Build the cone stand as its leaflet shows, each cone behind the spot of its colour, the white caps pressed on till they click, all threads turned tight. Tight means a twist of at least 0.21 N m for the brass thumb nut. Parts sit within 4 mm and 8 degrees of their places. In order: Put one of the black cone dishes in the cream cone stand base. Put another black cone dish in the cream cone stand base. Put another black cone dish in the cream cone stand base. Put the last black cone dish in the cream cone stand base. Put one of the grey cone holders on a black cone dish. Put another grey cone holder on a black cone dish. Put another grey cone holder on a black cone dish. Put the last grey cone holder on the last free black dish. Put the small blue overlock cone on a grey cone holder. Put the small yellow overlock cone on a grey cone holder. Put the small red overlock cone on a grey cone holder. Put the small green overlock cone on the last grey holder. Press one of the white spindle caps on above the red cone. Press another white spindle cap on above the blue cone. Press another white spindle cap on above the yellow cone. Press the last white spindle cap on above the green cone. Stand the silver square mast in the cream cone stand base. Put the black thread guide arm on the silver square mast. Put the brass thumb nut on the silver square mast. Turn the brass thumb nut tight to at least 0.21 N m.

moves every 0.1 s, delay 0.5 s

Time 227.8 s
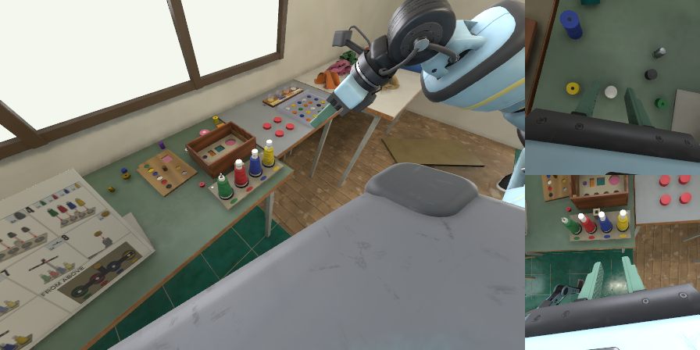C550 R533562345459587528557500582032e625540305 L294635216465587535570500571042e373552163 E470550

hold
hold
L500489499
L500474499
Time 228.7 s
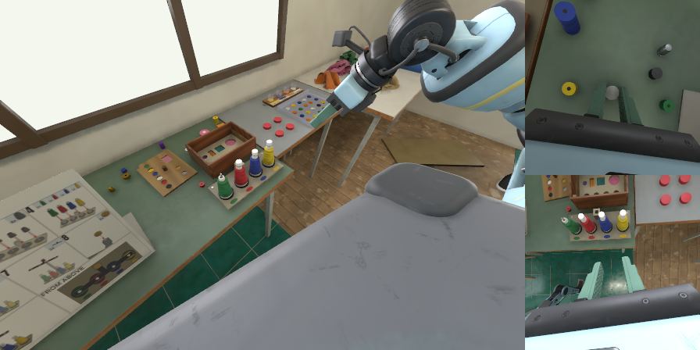C550 R533562345459587528557500582032e625540305 L294636216464587535570500571021e372553164 E470550

L500445500
L500445500
L500444500
L500444499
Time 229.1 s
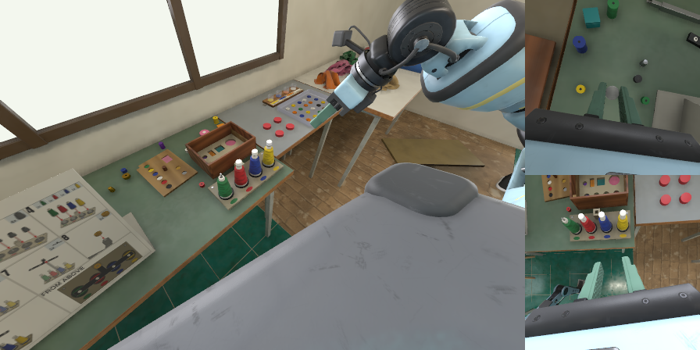C550 R533562345459587528557500582032e625540305 L294614216464586535570500572021e375546156 E470550

L500445500
L501446501
L503447502
L513454507
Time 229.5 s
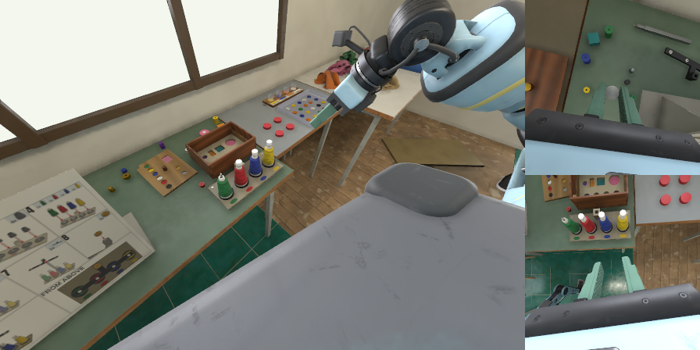C550 R533562345459587528557500582032e625540305 L294589217464586535570500571021e376543152 E470550

L525465514
L536484520
L544501524
L548511526
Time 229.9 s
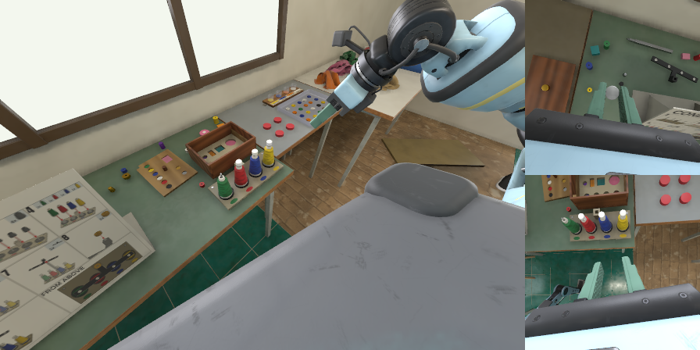C550 R533562345459587528557500582032e625540305 L294565217464586535570500571021e375541155 E470550

L548514527500501499500
L548515527
L548515527
L548515528
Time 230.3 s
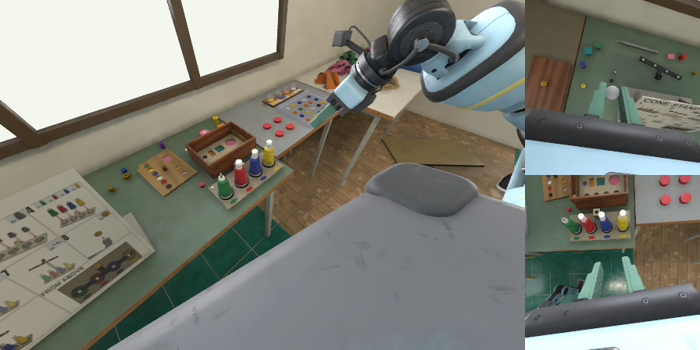C550 R533562345459587528557500582032e625540305 L306553224463586535570500572021e375539156 E470550

L547515528
L547514529499500499500
L546514529
L546514529e490501523
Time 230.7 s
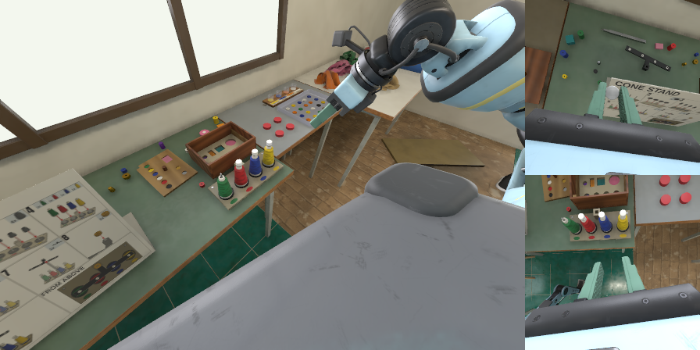C550 R533562345459587528557500582032e625540305 L327558235463586535570501571021e377540151 E470550

Re501496499 L546513529e490499527
L545513530e489500532
L545515530e489503538
L544513531e490503543
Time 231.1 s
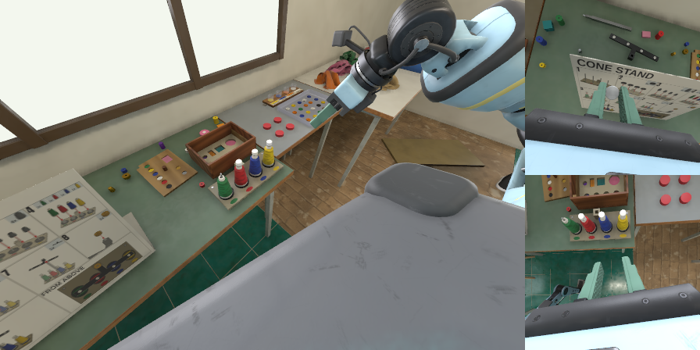C550 R533562345459587528557500582032e625540305 L348564248464587535570501571021e375540154 E470550

L544512531
L544513531
L544513531
L543514532
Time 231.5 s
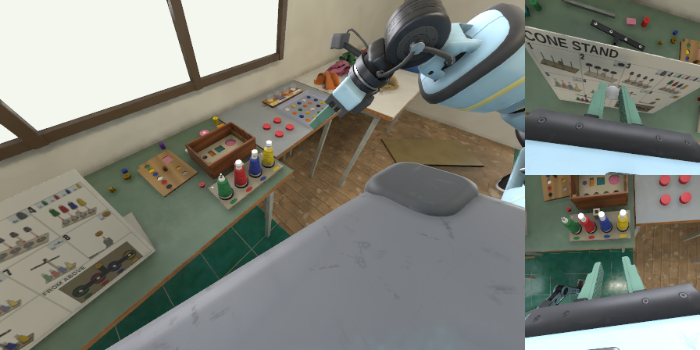C550 R533563346459587528557500582032e625540305 L367571261464587535570501571021e371541167 E470550

L543514533
L543514533e513505557
L542513533e517504555
L542513534e521505553
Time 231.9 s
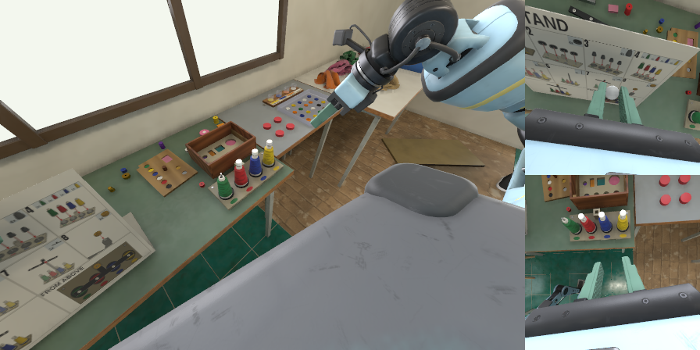C550 R533562345459587528557500582032e625540305 L387576274464587535570500571021e368542187 E470550

L542514534
L541513534
L541514534500501500500
L541513535
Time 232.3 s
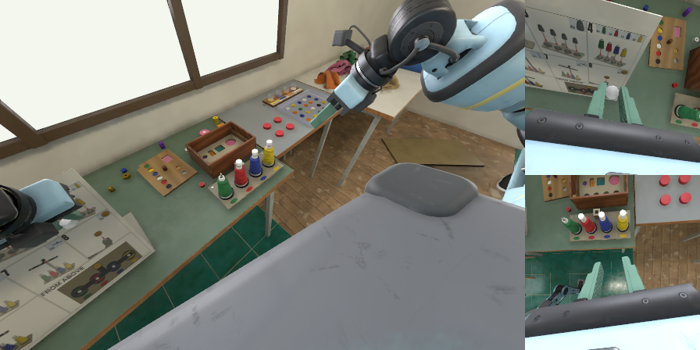C550 R533562345459587528557500582032e625540305 L406582289464587535570500571021e371546213 E470550

L541512536
L540513536
L539514536e540503533
L539513537
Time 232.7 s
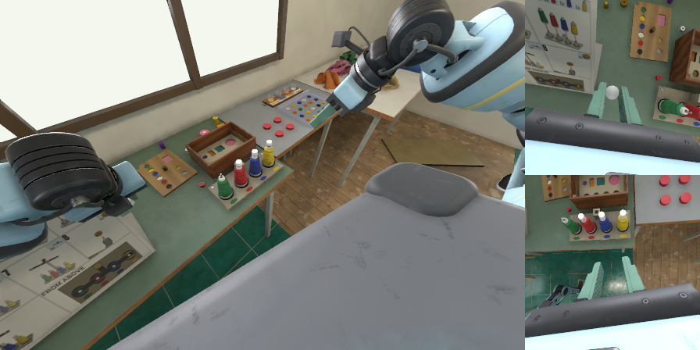C550 R533562345459587528557500582032e625540305 L424588304464587535570500571021e381549235 E470550

L539512537
L539513537
L536512534
L526511525
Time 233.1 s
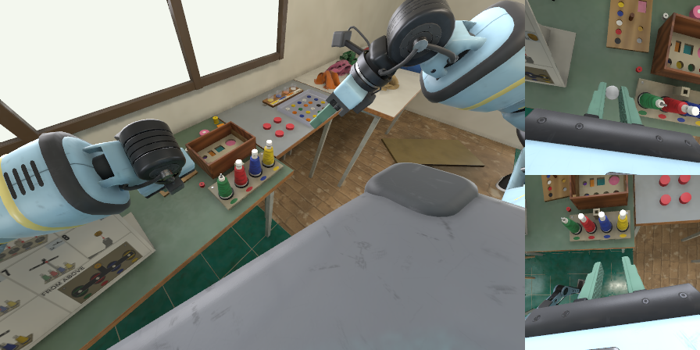C550 R533562345459587528557500582032e625540305 L442594320464587534570501571021e398552253 E470550

L515509516
L506506508
hold
hold
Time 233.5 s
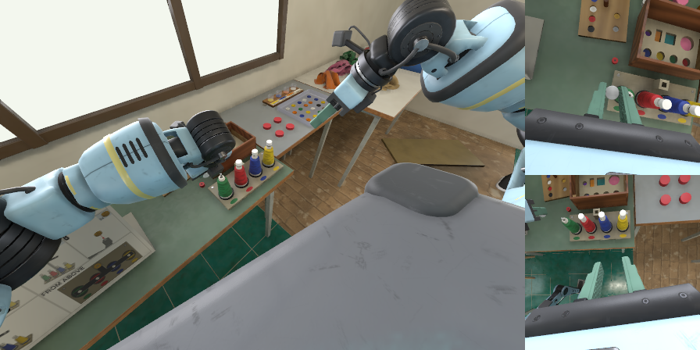C550 R533562345459587528557500582032e625540305 L459600336464587534570501571021e418553265 E470550

hold
L501505500
L501510501
L501510501
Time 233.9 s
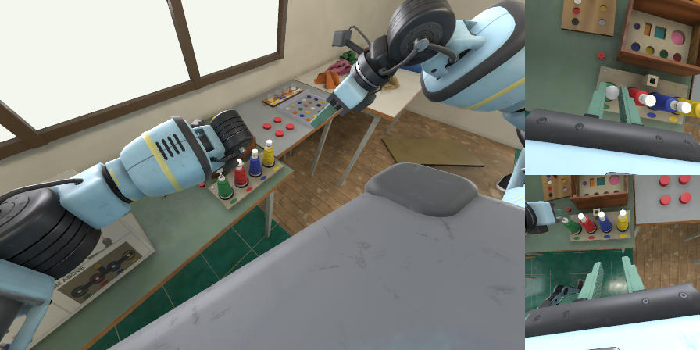C550 R533562345459587528557500582032e625540305 L465603341464587535571500571021e429554269 E470550

L500507500
L500506500
L500506500
L500507500
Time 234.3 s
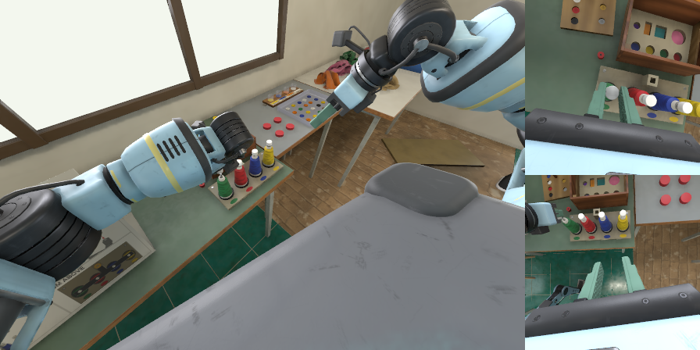C550 R533562345459587528557500582032e625540305 L465605341464587535571500571021e429555269 E470550

L500508500
L500508500
L500509500
L500509500
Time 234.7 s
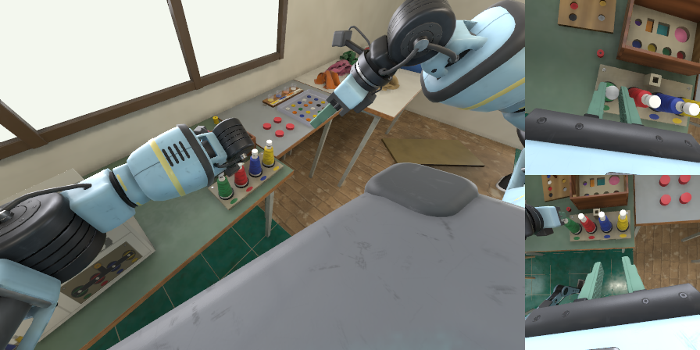C550 R533562345459587528557500582032e625540305 L465608342464587535571500571021e429557269 E470550

hold
L500505500
L500501500499500499500
L500498500
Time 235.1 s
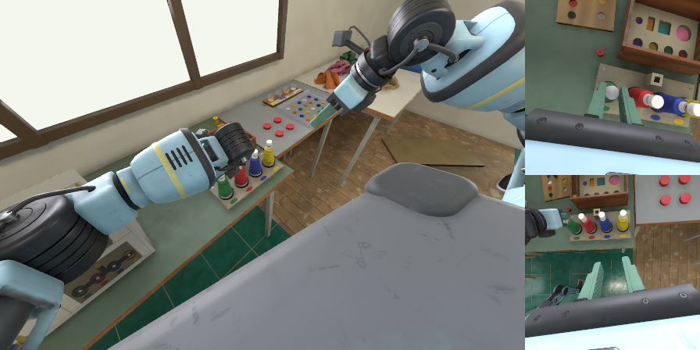C550 R533562346459587528557500582032e625540306 L466610342464586536571500571021e430558269 E470550

L500496500
L500495500
hold
hold
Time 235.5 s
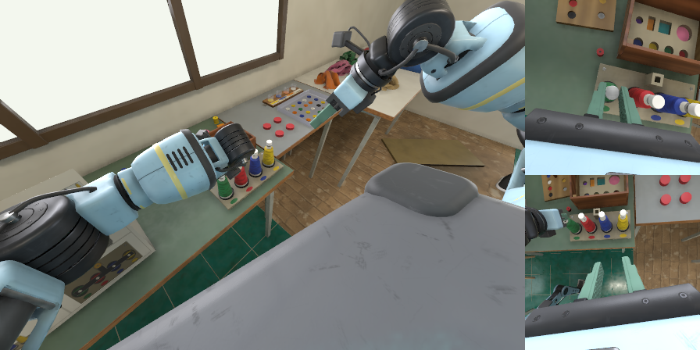C550 R533562345459587528557500582032e625540305 L466610342464586536571500571021e430558269 E470550

L500497500
L500499500501500501511
hold
L500502499500500500500
hold
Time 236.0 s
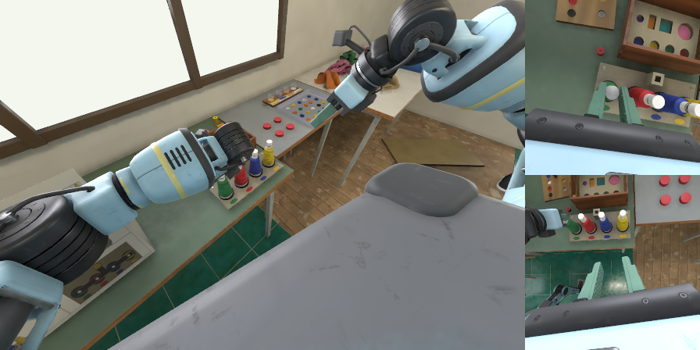C550 R533562345459587528557500582032e625540305 L466610341465587535571500571021e429558269 E470550

L500500500
L499489499
L497478497500501500504
L488471489501504501500
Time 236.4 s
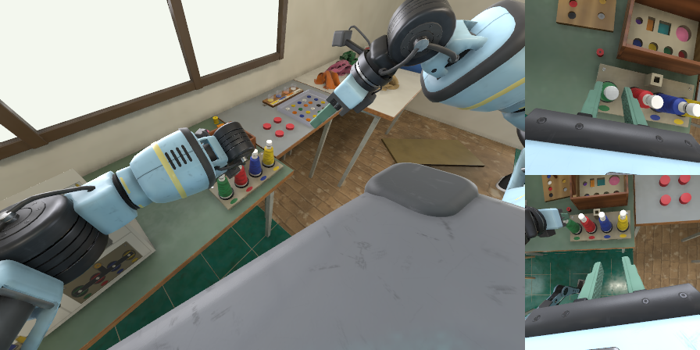C550 R533562345459587528557500582032e625540305 L466610342464586536570500571032e430558269 E470550

L478470480501508501500
L468476474502511501500
L463485469502512502500
L462490467502513502500
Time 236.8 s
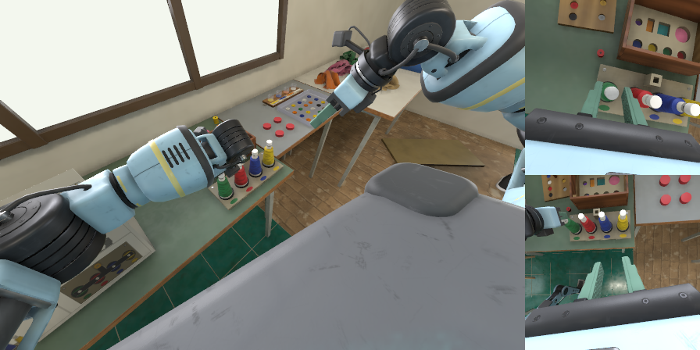C550 R533562345459587528557500582032e625540305 L465607341464586536571500571032e429557269 E470550

L462490467502513502500
L462489467503513502500e451492458
L462489467503513502500e454491453
L463490468502513501500
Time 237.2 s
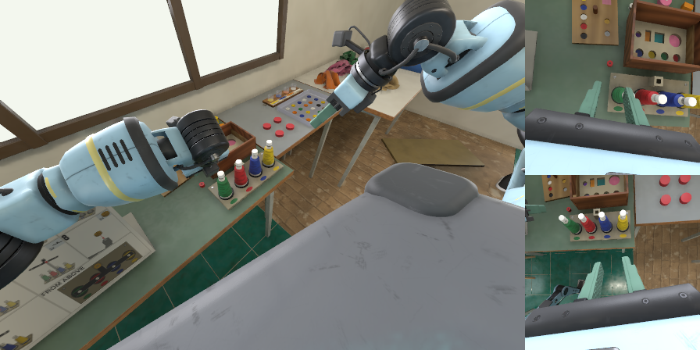C550 R533562345459587528557500582032e625540305 L455595332468585543579499561036e414551264 E470550

L466491470502512501500
L473494476502509501500
L480495483501507501500
L480494482501507500500
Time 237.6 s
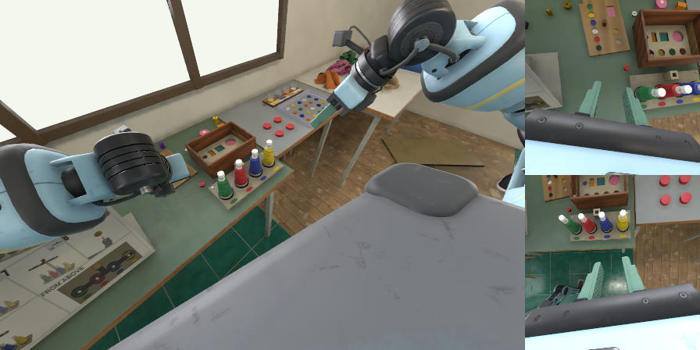C550 R533562345459587528557500582032e625540305 L438590318475581552590499544036e391549248 E470550

L475492477502509500500e482494451
L468491472503511500500e483493439
L464489469504512501500e487495430
L463488467504513501500e494495427
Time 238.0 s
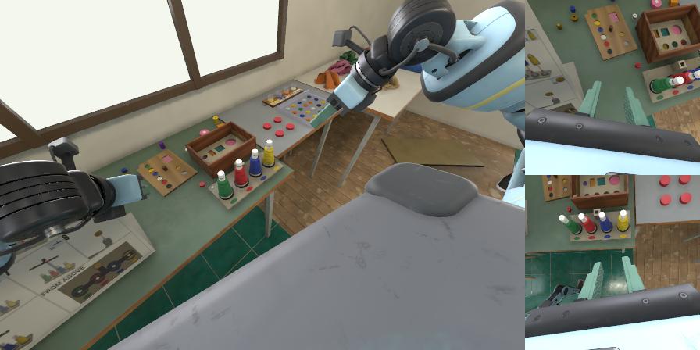C550 R533562345459587528557500582032e625540305 L425587306482579558596500529036e376547227 E470550

L466489469503513500500
L472491474502510500500
L477493480502508500500
L479494482502508500500
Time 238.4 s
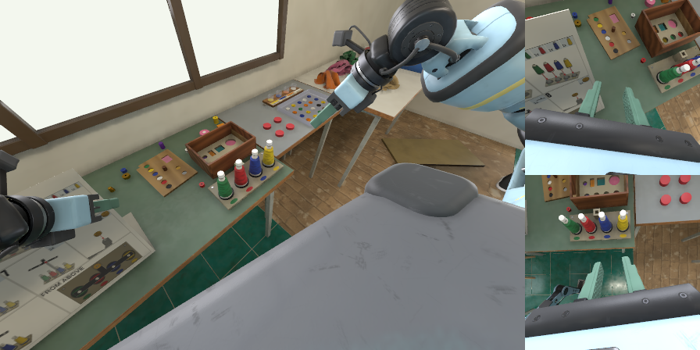C550 R533562345459587528557500582032e625540305 L413583296491577563599499515036e369545206 E470550

L478494481502508500500
L472492475503510500500
L466490469503512499500
L464488466503513499500
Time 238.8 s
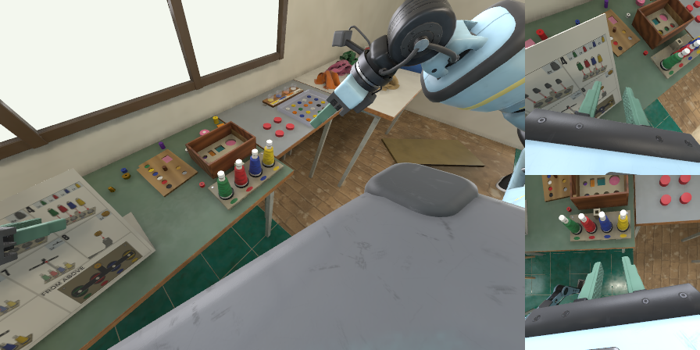C550 R533562345459587528557500582032e625540305 L399578283501574567600500498036e369544177 E470550

L464488467504513499500
L464489467504513499500
L464489467503514500500
L465489467503514500500
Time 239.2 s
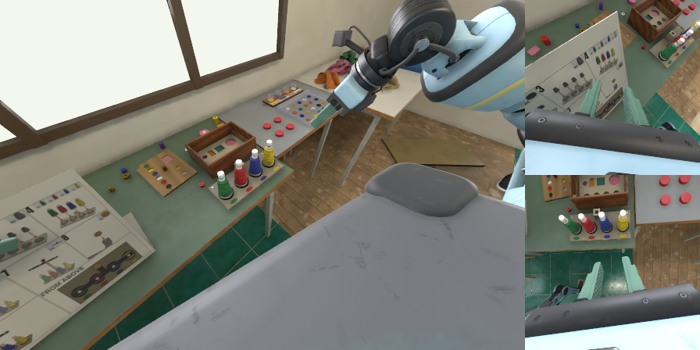C550 R533562345459587528557500582032e625540305 L388575273511572569599500484036e373543161 E470550

L467490468503513499500
L474492475502510499500
L482494484502507500500
L491498492
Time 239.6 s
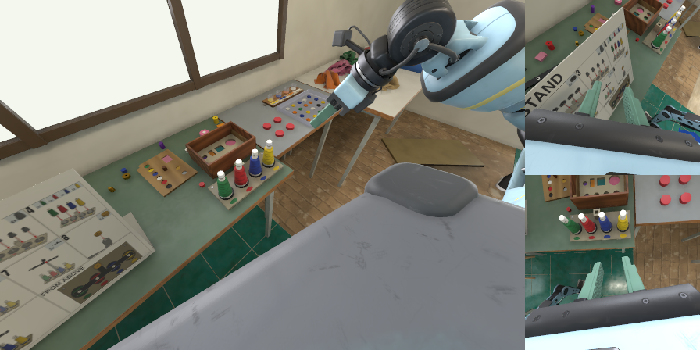C550 R533562345459587528557500582032e625540305 L372570258526568569594499466036e379541147 E470550

hold
hold
hold
hold
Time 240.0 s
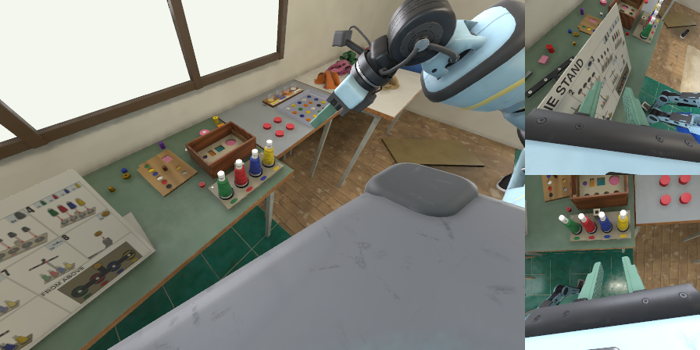C550 R533562345459587528557500582032e625540305 L359566245538564566587500450036e381541145 E470550

hold
L500500501
hold
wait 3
B502504498
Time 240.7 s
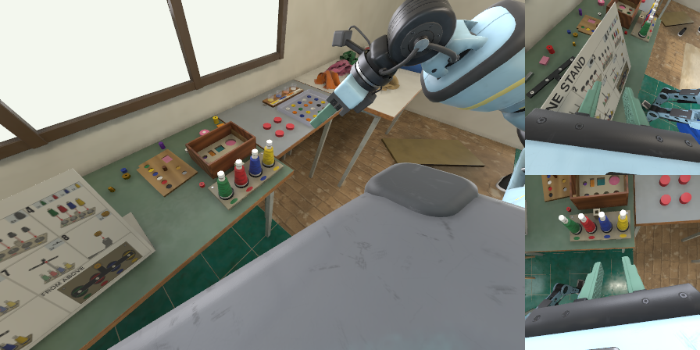C550 R533562345459587528557500582032e625540305 L357566244539564566586500449036e380541145 E470550

B504509495
B506513492
B507517490
B509521488
B511525486
B512528485
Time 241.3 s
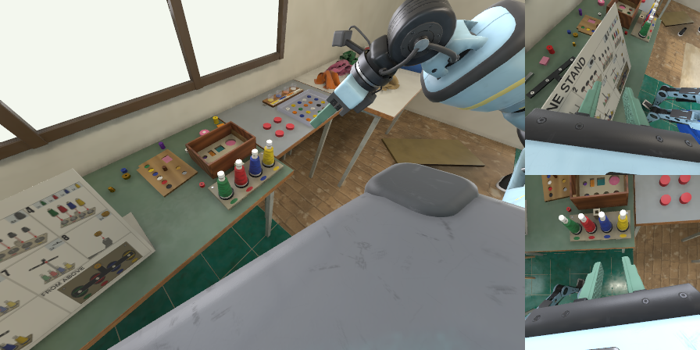C550 R533562345459587528557500582032e624540305 L357566244539564566586501449036e380541145 E470550

B514531483
B515533482
B516535480
B516536479
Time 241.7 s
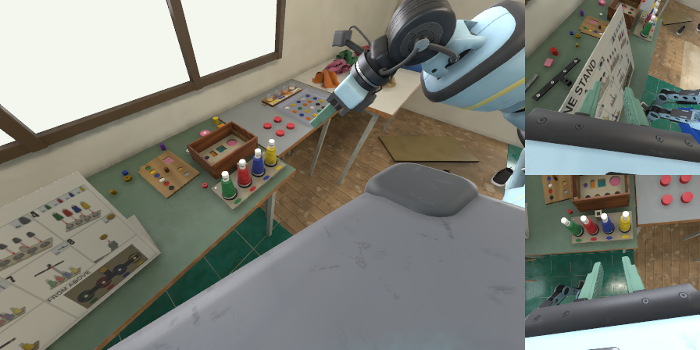C550 R533562345459587528557500582032e625540305 L357566244539564566586501449036e380541145 E470550

B516536479
B516537479
B516537479
B516536480
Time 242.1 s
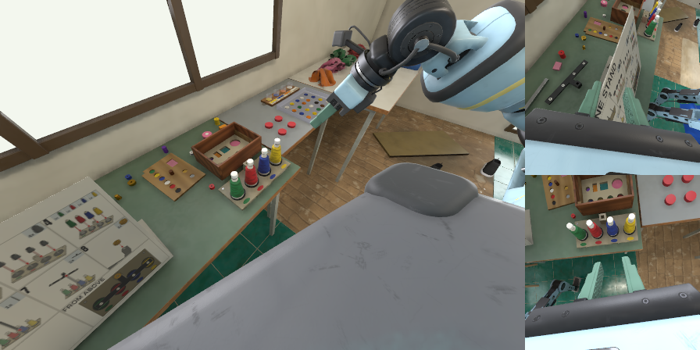C550 R533562345459587528557500582032e625540305 L357566244539564566586500449036e380541145 E470550

B516534481
B515533482
B514531483
B512528484
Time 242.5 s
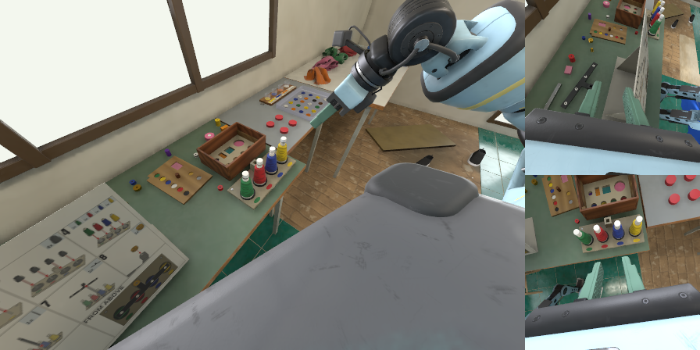C550 R533562345459587528557500582032e625540305 L357566244539564566586500449036e380541145 E470550

B511524486
B509520488
B507517490
B505513493
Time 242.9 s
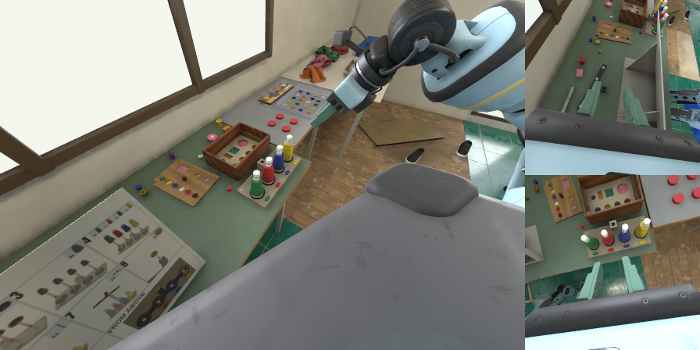C550 R533562345459587528557500582032e625540305 L357566244539564566586500449036e380541145 E470550

B504509495
hold
hold
hold
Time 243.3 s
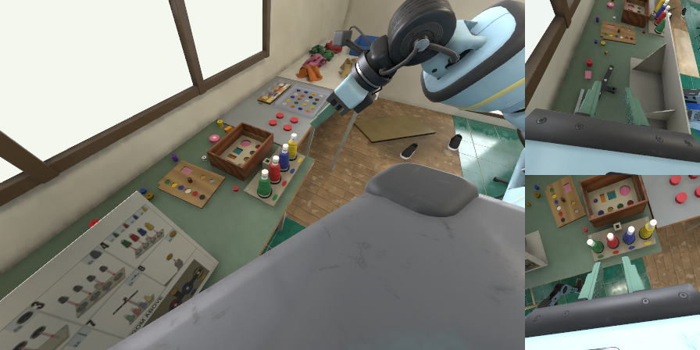C550 R533562345459587528557500582032e625540305 L357566244539564566586500449036e381541145 E470550

hold
hold
hold
hold
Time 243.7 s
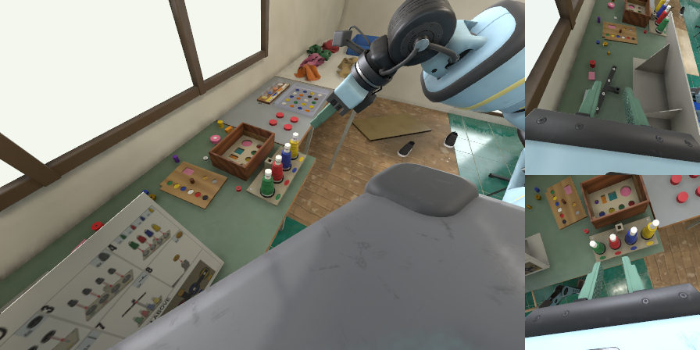C550 R533562345459587528557500582032e625540305 L358566244539564566586500449036e381541146 E470550

hold
L497509502
L494520503
L490532505
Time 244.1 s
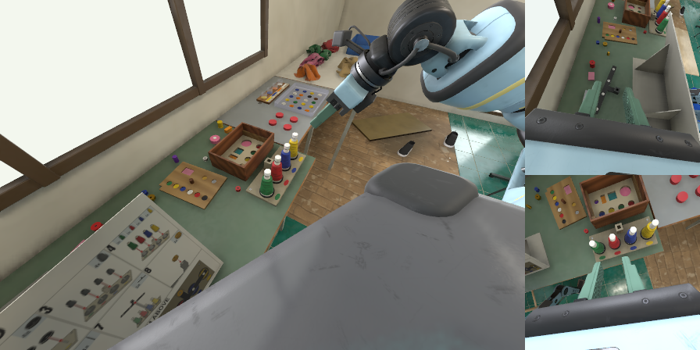C550 R533562345459587528557500582032e625540305 L357566244539564566586500449036e380541145 E470550

L488539507
L487544508
L486545508
L486545508
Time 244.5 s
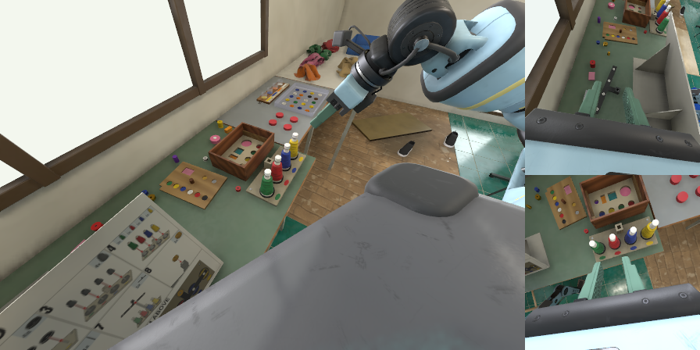C550 R533562345459587528557500582032e625540305 L357567245539564566586501449036e380541146 E470550

L486545508500499500500
L486546508
L487546507
L487544507
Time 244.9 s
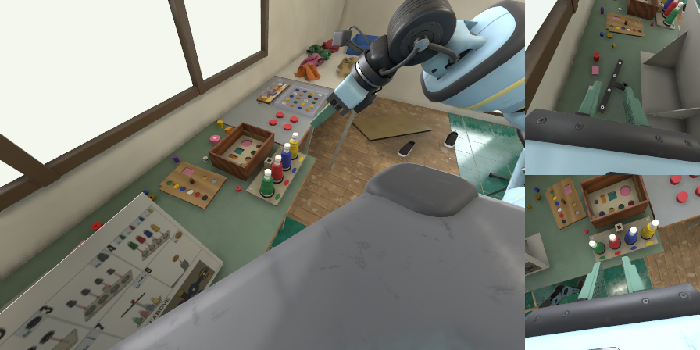C550 R533562345459587528557500582032e625540305 L352584247539564566586500449036e378542150 E470550

L487541507
L491532505
L495521503
L498510501e499501506
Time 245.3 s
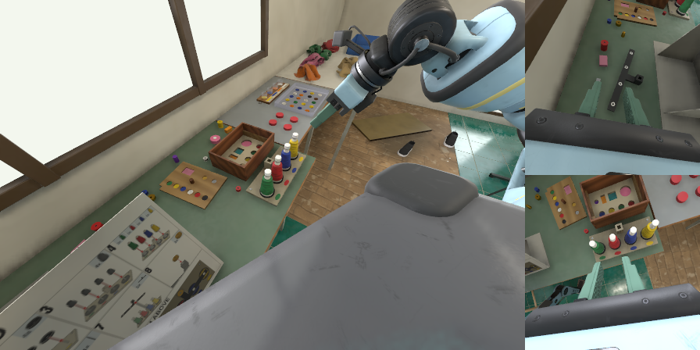C550 R533562345459587528557500582032e625540305 L346604250539564566586500449036e374547158 E470550

hold
L500500500
hold
hold
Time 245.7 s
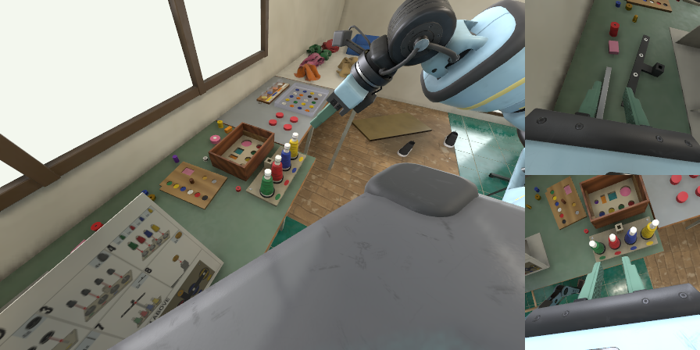C550 R533562345459587528557500582032e625540305 L342621253540564566586500449036e371554168 E470550

hold
L500499500
L500499499
hold
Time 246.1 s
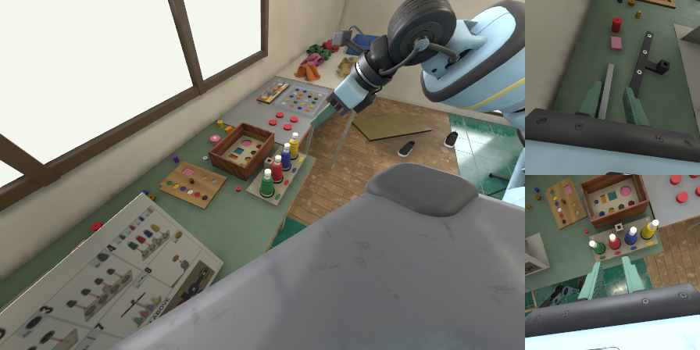C550 R533562345459587528557500582032e625540305 L341624253539564566586500449036e371554170 E470550

hold
hold
L498510501
L497520502
L497528502500501500500
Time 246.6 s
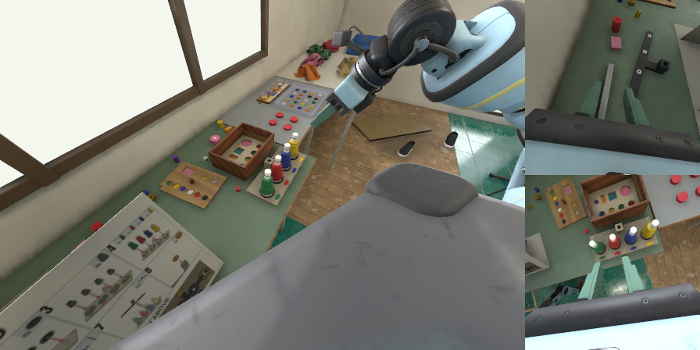C550 R533562345459587528557500582032e625540305 L341624253539564566586500449036e371554170 E470550

L497530502
L498525501
L499516501
L500510500
L500507500
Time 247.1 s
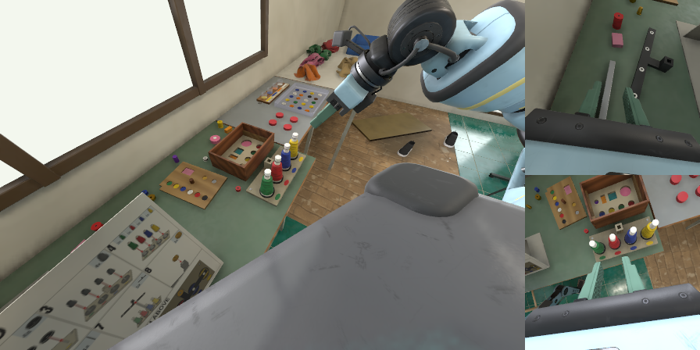C550 R533562345459587528557500582032e625540305 L340628253539564566586500449036e370556172 E470550

hold
L500502500
hold
hold
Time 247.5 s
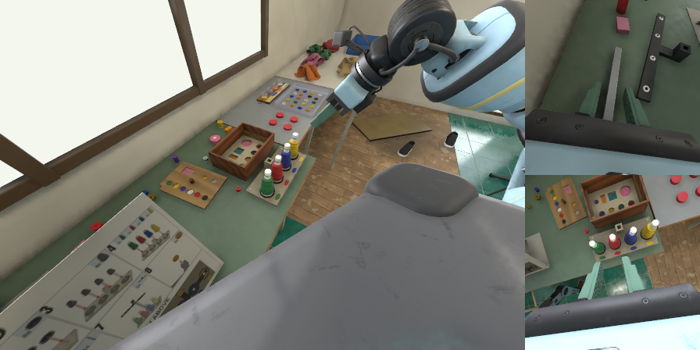C550 R533562345459587528557500582032e625540305 L340638254540564566585500448036e371563179 E470550

L500501500
L500500500499500500464
hold
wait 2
L500498501
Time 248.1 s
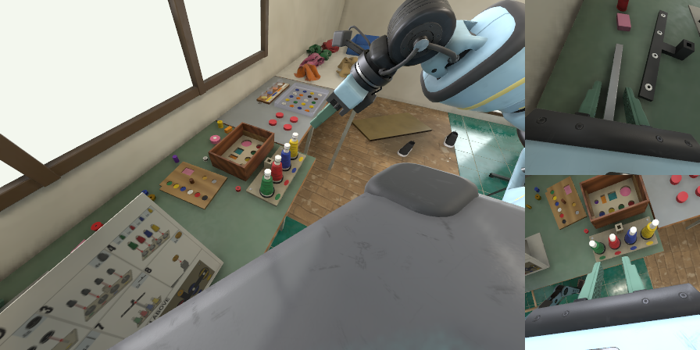C550 R533562345459587528557500582032e625540305 L339640254540564566586500448036e371564179 E470550

L501488501
L504477503499498501500
L512471510495495502500
L521470517492492503500
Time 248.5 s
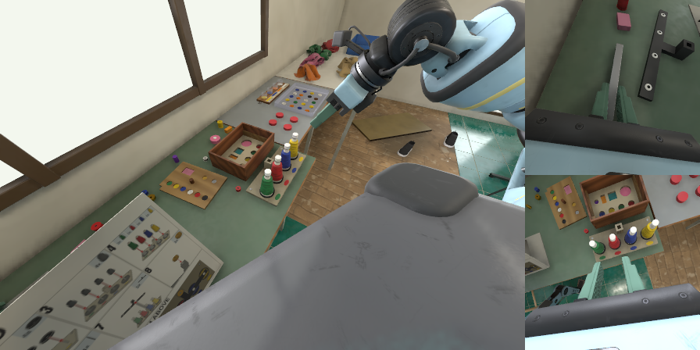C550 R533562345459587528557500582032e625540305 L340640254540564565586499448013e371563179 E470550

L526473521490490503500
L528479521489489503500e500480491
L529482522489489503500
L529482523489489503500
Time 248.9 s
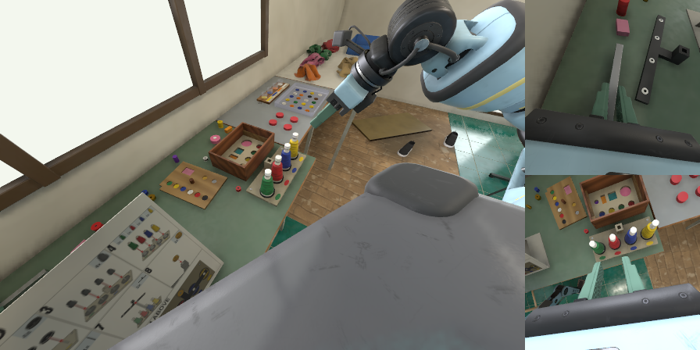C550 R533562345459587528557500582032e625540305 L340635254539565565586500449013e371560176 E470550

L530482522488488503500
L530481522488487502500
L531480522488487502500
L533480522487487502500
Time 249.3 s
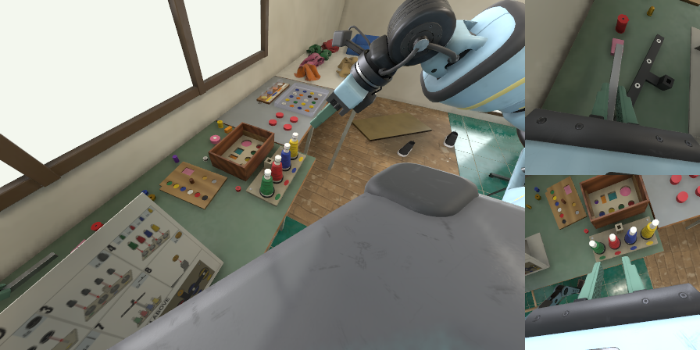C550 R533562345459587528557500582032e625540305 L350624263526576560593498462013e370550169 E470550

L535479523486486501500e496485542
L536479522486486500500e498482547
L536478521486486500500
L537479519486487499500
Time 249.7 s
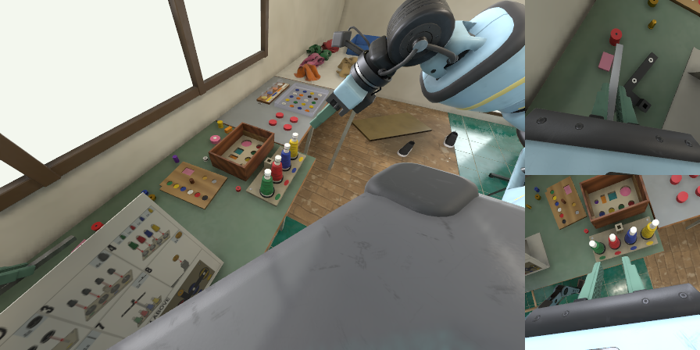C550 R533562345459587528557500582032e625540305 L363616273513586550598498479013e369546173 E470550

L538477520487487498500
L539478519486487498500
L540478519486487497500e517481551
L541478518487486496500
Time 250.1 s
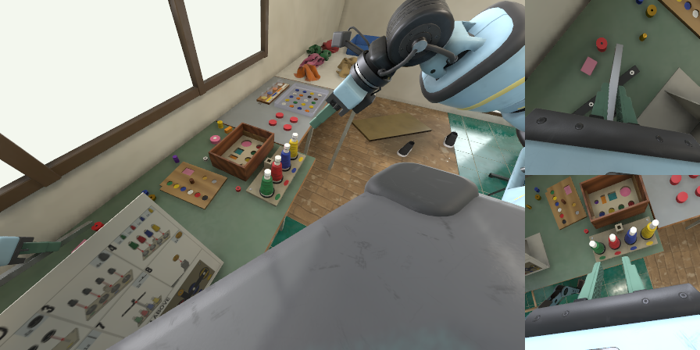C550 R533562346459587528557500582032e625540305 L378606283502594533600498500013e368540190 E470550

L541477517488487496500
L542476518488487495500
L543477517488487494500e528486540
L543477517488487494500e530485536
